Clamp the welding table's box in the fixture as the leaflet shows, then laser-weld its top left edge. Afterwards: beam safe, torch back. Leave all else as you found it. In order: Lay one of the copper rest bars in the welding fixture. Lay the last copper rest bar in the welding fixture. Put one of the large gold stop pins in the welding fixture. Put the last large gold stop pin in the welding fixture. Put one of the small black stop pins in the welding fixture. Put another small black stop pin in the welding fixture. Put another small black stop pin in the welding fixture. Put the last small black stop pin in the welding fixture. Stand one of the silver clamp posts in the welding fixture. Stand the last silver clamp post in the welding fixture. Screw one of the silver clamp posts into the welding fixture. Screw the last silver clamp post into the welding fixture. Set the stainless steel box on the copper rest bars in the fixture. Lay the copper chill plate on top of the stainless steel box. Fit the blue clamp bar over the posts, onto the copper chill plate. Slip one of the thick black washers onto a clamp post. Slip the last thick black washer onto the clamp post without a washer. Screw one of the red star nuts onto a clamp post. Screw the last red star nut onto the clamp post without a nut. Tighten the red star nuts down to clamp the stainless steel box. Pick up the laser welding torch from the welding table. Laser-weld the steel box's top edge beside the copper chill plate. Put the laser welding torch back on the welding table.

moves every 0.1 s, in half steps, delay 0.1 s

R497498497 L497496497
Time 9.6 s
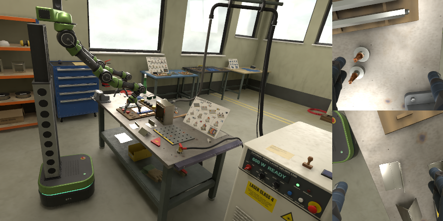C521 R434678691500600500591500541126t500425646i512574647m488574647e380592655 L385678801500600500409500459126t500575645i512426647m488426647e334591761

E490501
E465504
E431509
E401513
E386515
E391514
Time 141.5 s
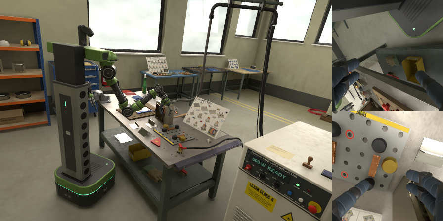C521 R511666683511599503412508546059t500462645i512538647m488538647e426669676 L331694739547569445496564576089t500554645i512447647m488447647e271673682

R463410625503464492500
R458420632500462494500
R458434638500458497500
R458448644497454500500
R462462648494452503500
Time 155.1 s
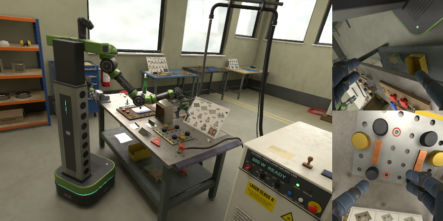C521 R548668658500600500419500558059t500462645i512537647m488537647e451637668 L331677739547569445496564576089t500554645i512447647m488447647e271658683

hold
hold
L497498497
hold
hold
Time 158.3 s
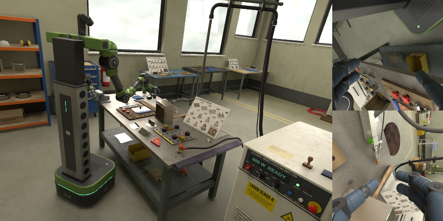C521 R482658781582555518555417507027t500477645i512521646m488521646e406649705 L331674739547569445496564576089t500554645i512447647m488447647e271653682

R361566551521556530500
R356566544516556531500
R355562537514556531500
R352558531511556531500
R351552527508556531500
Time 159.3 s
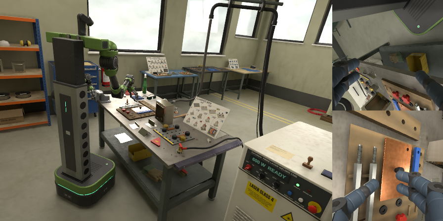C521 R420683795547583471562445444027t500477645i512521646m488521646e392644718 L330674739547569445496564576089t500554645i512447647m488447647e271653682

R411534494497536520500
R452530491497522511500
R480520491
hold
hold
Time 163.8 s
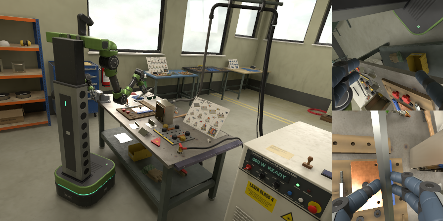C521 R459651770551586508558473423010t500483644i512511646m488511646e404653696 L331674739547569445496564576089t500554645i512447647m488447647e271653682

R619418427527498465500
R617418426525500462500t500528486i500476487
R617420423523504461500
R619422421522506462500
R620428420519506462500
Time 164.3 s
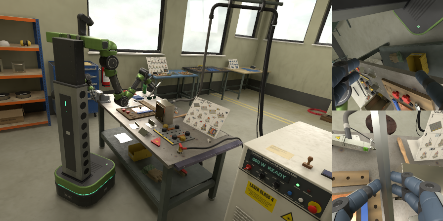C521 R485635756571567522551473418010t500483644i512511646m488511646e409654688 L331674739547569445496564576089t500554645i512447647m488447647e271653682

R620434417518506464500
R622442416515508463500
R625452413515508466500
R627464413515508469500
R629478409515508472500
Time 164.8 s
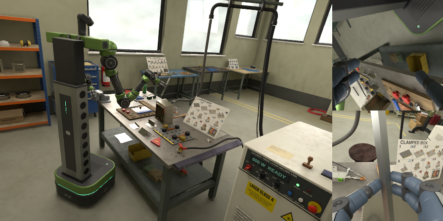C521 R512623738586545525541472413010t500483644i512511646m488511646e415653682 L331674739547569445496564576089t500554645i512447647m488447647e271653682

R626494406515508475500
R625510402515506478500
R618526397516506482500
R609542392517504486500
R597556387519504488500
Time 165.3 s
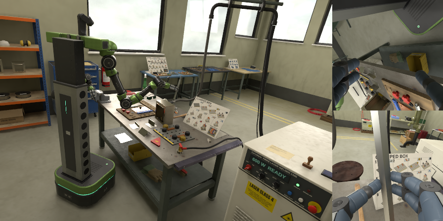C521 R538626718592529526533476409010t500483644i512511646m488511646e421652674 L331674739547569445496564576089t500554645i512447647m488447647e271653682

R584568383521504488500
R569576378521506488500
R554584375524506488500
R540590372523508486500
R526594372524510485500
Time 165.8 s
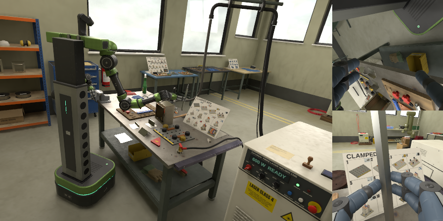C521 R554642693595517526528488405010t500483644i512511646m488511646e422652666 L331674739547569445496564576089t500554645i512447647m488447647e271653682

R515600374521512485500t500527486i500475486m500474486
R505606381520514483500
R499614398516514485500
R494616419513514487500
R492604449
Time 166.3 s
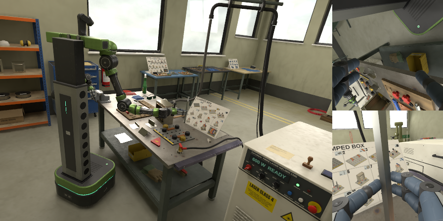C521 R556665669598503519519499402010t500483644i512511646m488511646e421652660 L331674739547569445496564576089t500554645i512447647m488447647e271653682

R493584473504506496500
R496550490
hold
hold
hold
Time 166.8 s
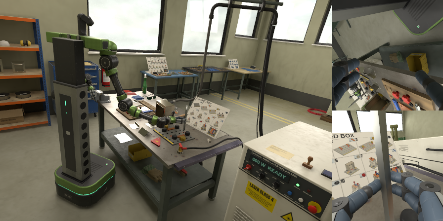C521 R556677666599501517517501401010t500483644i512511646m488511646e423651659 L331674739547569445496564576089t500554645i512447647m488447647e271653682

R497496500
R499506501499500499500
R499516504
R500522506
R501522504499500499500
R500518503
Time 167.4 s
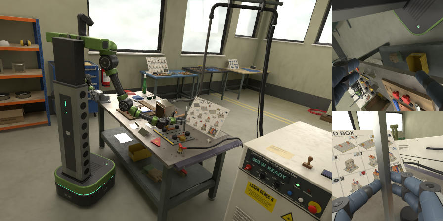C521 R556680666599500517517500401010t500483644i512511646m488511646e425650658 L331674739547569445496564576089t500554645i512447647m488447647e271653682

R497516500
hold
R496506499
hold
hold
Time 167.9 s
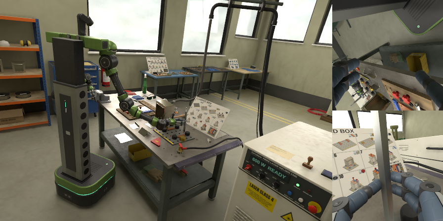C521 R556682666599499517517500401010t500483644i512511646m488511646e426649658 L330674739547569445496564576089t500554645i512447647m488447647e271653682

hold
hold
R497496500
R497486500
Rt500526487i500474485
R497486500
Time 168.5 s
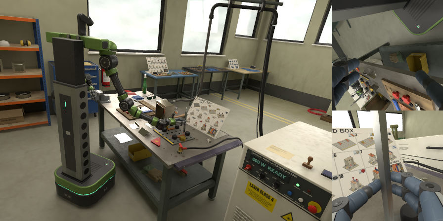C521 R556681666599500517517500401010t500483644i512511646m488511646e426650658 L331674739547569445496564576089t500554645i512447647m488447647e271653683

hold
hold
R497494500
hold
R500498500
R500504500497500500500
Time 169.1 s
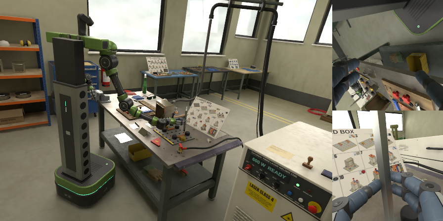C521 R556680666599500517517500401010t500483644i512511646m488511646e425650658 L331674739547569445496564576089t500554645i512447647m488447647e271653683

R497508500
R497512500
R497510500
hold
hold
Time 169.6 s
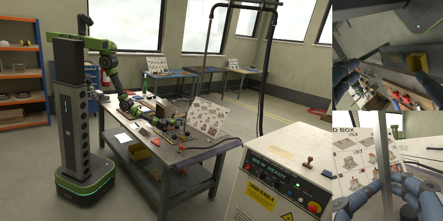C521 R556682666599500517517498401010t500483644i512511646m488510646e426649658 L330674739547569445496564576089t500554645i512447647m488447647e271653682

hold
R497496500
R497486500
hold
R497486500
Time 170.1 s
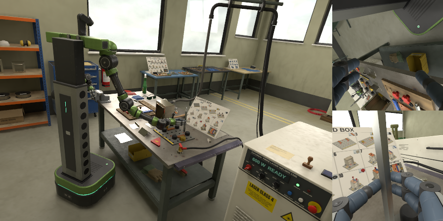C521 R556681666599501517517499401010t500483644i512511646m488511646e425650658 L331674739547569445496564576089t500554645i512447647m488447647e271653683

hold
hold
hold
hold
R499502499
R499508499503500500500
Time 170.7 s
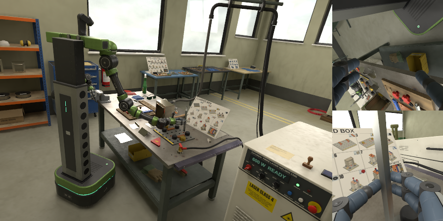C521 R556680666599501517517498401010t500483644i512511646m488511646e425650658 L331674739547569445496564576089t500554645i512447647m488447647e271653683

R499512499
R499510499
R497508500
R497508500
hold
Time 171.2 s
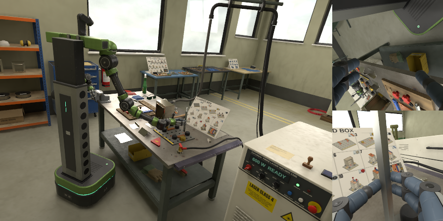C521 R556682666599500517517499401010t500483644i512511646m488510646e427649658 L330674739547569445496564576089t500554645i512447647m488447647e271653682

hold
R497496500
R496486501
hold
R497486500
hold
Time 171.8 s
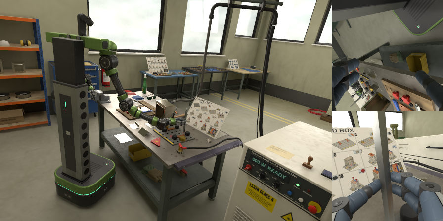C521 R556681666599501517517500401010t500483644i512511646m488511646e425650658 L331674739547569445496564576089t500554645i512447647m488447647e271653683

hold
hold
Rt500526488m500473485
R500498500
R500504500
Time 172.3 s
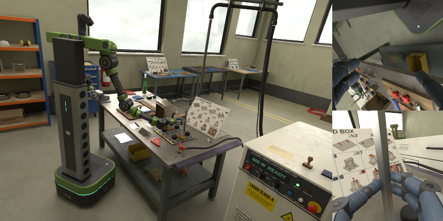C521 R556680666599501517517500401010t500483644i512510646m488510646e425650658 L331674739547569445496564576089t500554645i512447647m488447647e271653683

R501510501
R500512500
R500510500
hold
hold
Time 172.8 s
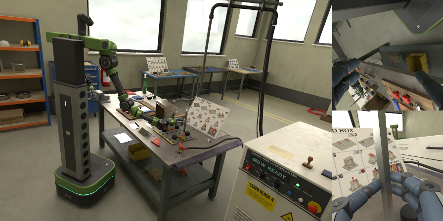C521 R557682666599500517517499401010t500483644i512510646m488510646e427649658 L330674739547569445496564576089t500554645i512447647m488447647e271653682

R497508500
hold
hold
R496496501
R496486501
hold
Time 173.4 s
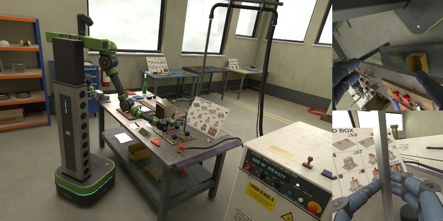C521 R556682666599501517517500401010t500483644i512510646m488510646e426649658 L331674739547569445496564576089t500554645i512447647m488447647e271653683

R499486499
hold
hold
hold
hold
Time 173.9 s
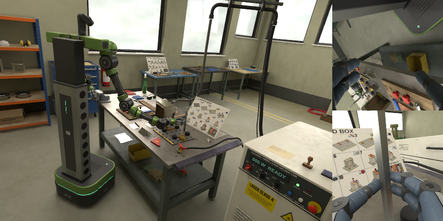C521 R557680666599501517517500401010t500483644i512510646m488510646e426650658 L331674739547569445496564576089t500554645i512447647m488447647e271653682

R494502500499500499500
R493506498
R493512498500500497500
R494512500
R497508500
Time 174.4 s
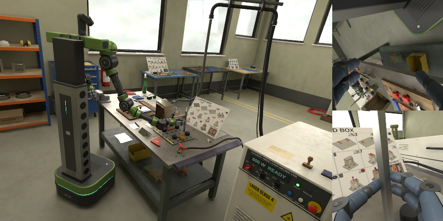C521 R556682666599500516516499401011t500483644i512510646m488510646e426650658 L331674739547569445496564576089t500554645i512447647m488447647e271653682

R497502500
hold
hold
R497496500
R497490500
hold
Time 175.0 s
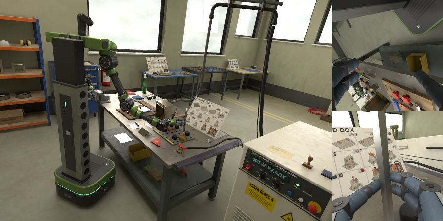C521 R556683666599500517517499401010t500483644i512510646m488510646e426649658 L331674739547569445496564576089t500554645i512447647m488447647e271653682

hold
Ri500474484
hold
hold
Rt500514495i500486493m500486494
Rt500501500i500500501m500499500
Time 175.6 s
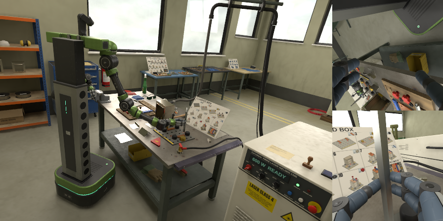C521 R556682666599500517517499401011t500483644i512510645m488510646e426650658 L331674739547569445496564576089t500554645i512447647m488447647e271653682

Rt500499500i500502500m500501500
Rt500498500i500503500m500503500
Rt500497499i500503499m500503499
Rt500492500i500511500m500512500
Rt500492500i500511500m500512500
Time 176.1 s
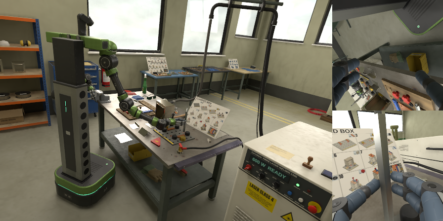C521 R556681666599499517517499401018t500479644i512514646m488514646e426650658 L331674739547569445496564576089t500554645i512447647m488447647e271653683

Rt500496501i500509501
Rt500500501
hold
hold
R497498500
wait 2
R486498497
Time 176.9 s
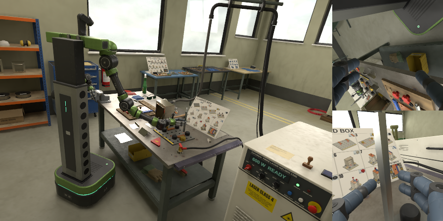C521 R556682666599500517517499401034t500474646i512524647m488525646e426650658 L331674739547569445496564576089t500554645i512447647m488447647e271653683

R465498495
R445498492
R434498489
R442498489
hold
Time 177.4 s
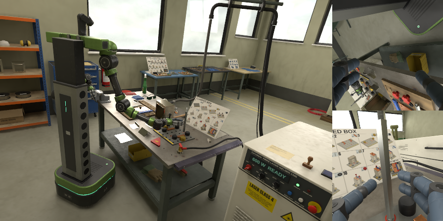C521 R546682665599500517517499401034t500474646i512524647m488525646e415654660 L331674739547569445496564576089t500554645i512447647m488447647e271653683

hold
hold
hold
hold
R474462514493490501500t500504500i500497500m500497500
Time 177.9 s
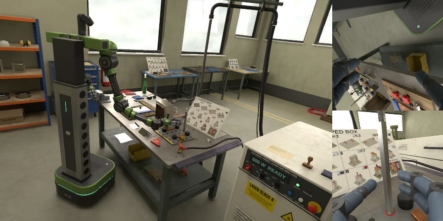C521 R545682664599500517517499401034t500474646i512524647m488525646e414654660 L331674739547569445496564577089t500554645i512447647m488447647e271653683

R447428529487480504500t500507498i500495499m500495499
R419402545481472510500t500503500i500497500m500497500
R401398553476472515500t500507498i500494499m500495499
R391408563471474522500t500499501i500500501m500500501
R384418570467478529500t500498501
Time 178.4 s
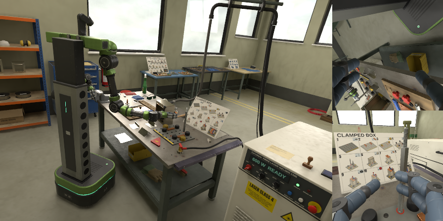C521 R530665673594511532533488406022t500481644i512519646m488520646e400658664 L331674739547569445496564576089t500554645i512447647m488447647e271653683

R378434579465482536500
R377444583467486540500
R374458588465492545500i500501500
R374468591467496546500
R374480594468500548500
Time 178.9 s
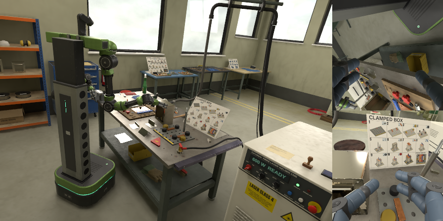C521 R504655691583545533546478414027t500478646i512521647m488521647e387659668 L331674739547569445496564577089t500554645i512447647m488447647e271653683

R375488598469502549500
R379500603471504548500
R384506607472506546500
R391516611474506542500
R395522616475506541500
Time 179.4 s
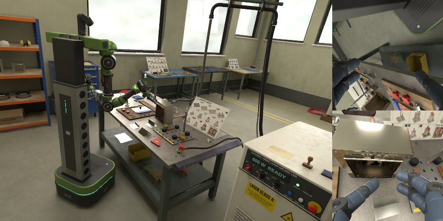C521 R479656712564575517551476417027t500478646i512521647m488521647e385659668 L331674739547569445496564577089t500554645i512447647m488447647e271653683

R399528620475506538500
R402530623477504534500
R405534623478504529500
R406536624477502525500
R405536623477502522500
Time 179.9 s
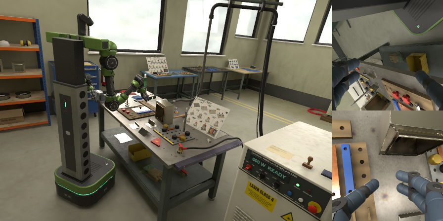C521 R458663737545589500553473419027t500478646i512521647m488521647e392659674 L331674739547569445496564577089t500554645i512447647m488447647e271653683

R403536624477500519500
R402536620479502515500
R399538617479500512500
R396538614480500511500
R393540611479500510500
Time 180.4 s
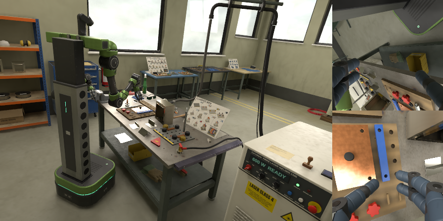C521 R437671762535592483555465424027t500478646i512521647m488521647e396656690 L331674739547569445496564576089t500554645i512447647m488447647e271653683

R392542610477502508500
R392544607477502505500
R398548602477502502500
R408554592479500501500
R437560564482500501500
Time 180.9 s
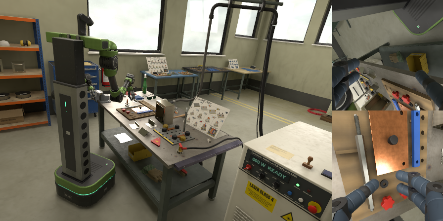C521 R416681784532589466555454431027t500478646i512521647m488521647e393649709 L330674739547569445496564576089t500554645i512447647m488447647e271653682

R467558535487500501500
R491542511
R500522500
hold
hold
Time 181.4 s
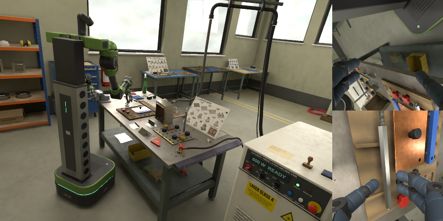C521 R412689788532586461555450434027t500478646i512521647m488521647e392647714 L330674739547569445496564576089t500554645i512447647m488447647e271653682

hold
hold
hold
R503500497
hold
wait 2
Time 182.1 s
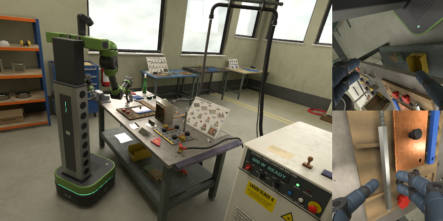C521 R412689788531587461556450433027t500478646i512521647m488521647e392647714 L330674739547569445496564576089t500554645i512447647m488447647e271653682

R507530485500504497500
R515558472500506497500
R522576462
R522566468500504500500
R516544476
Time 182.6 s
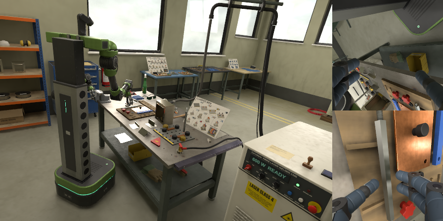C521 R415699783531586460553449432027t500478646i512521647m488521647e393650709 L330674739547569445496564576089t500554645i512447647m488447647e271653682

hold
hold
hold
Rt500503501i500495500m500495500
Rt500504501i500494500m500494500
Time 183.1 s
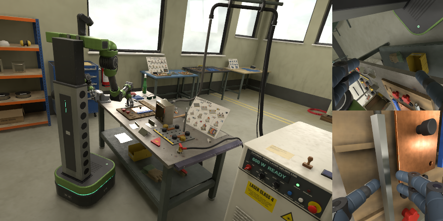C521 R416702782531586460553450432024t500480645i512521647m488521647e393650708 L330674739547569445496564576089t500554645i512447647m488447647e271653682

Rt500504500i500494499
Rt500499500i500494500m500494500
Ri500494500m500494500
Ri500495500m500494500
Rt500501500i500499499m500499499
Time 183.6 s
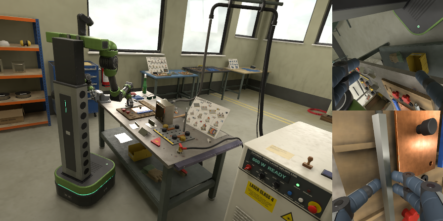C521 R416702782531586460553449432015t500481645i512513647m488513647e393650707 L330674739547569445496564576089t500554645i512447647m488447647e271653682

Rt500514495i500491496m500491496
Rt500526488i500482491m500482491
Rt500532481i500475487m500475487
Rt500530482
Rt500529483
R499492499t500528484i500474487m500474487
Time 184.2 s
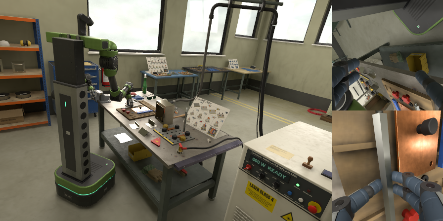C521 R416702782531586460553449432010t500485644i512512646m488512646e393650707 L330674739547569445496564576089t500554645i512447647m488447647e271653682

R499464499
R501430496504500501500
R517394480513498507500
R536374457522496515500
R563380428531496517500
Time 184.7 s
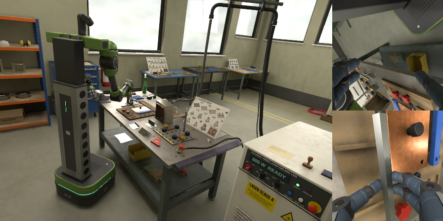C521 R417691781529588464554453430010t500485644i512512646m488512647e394651705 L330674740547569445496564576089t500554645i512447647m488447647e271653682

R582396407538496516500
R597418393539498509500
R601430386538500502500
R601440383534504495500
R600446381530508491500
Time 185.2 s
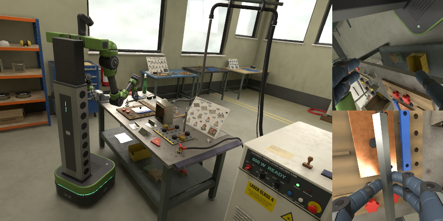C521 R435672762522597490559479422010t500485644i512512646m488512647e397657686 L331674739547569445496564576089t500554645i512447647m488447647e271653682

R597452379527510485500
R595456377526512481500
R596462374523512478500
R594464373520514475500
R594470373517514472500
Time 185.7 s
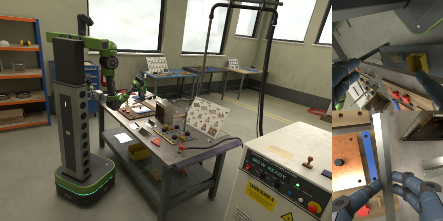C521 R456663737533594508551489415010t500485644i512512646m488512647e392659672 L331674739547569445496564576089t500554645i512447647m488447647e271653682

R594474373516514468500
R595480374513514465500
R595484374512514463500
R600488376512514461500
R601494377512512458500
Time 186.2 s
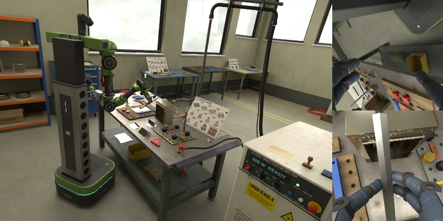C521 R476658711554583514541489409010t500485644i512512646m488512647e385659668 L331674739547569445496564576089t500554645i512447647m488447647e271653683

R604500377512512455500
R605506379512510452500
R607508380515510449500
R607510380516510445500
R604512380518514441500t500527485i500474486m500474486
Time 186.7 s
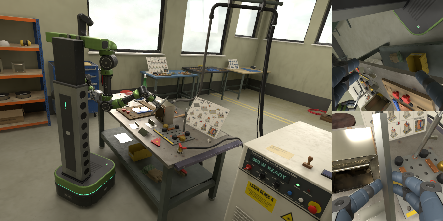C521 R499659686578559518530488406010t500485644i512512646m488512647e383659668 L331674739547569445496564576089t500554645i512447647m488447647e271653683

R600516376518520438500
R590522371519528437500
R581528366521534438500
R564540368519540445500
R550552376518540455500
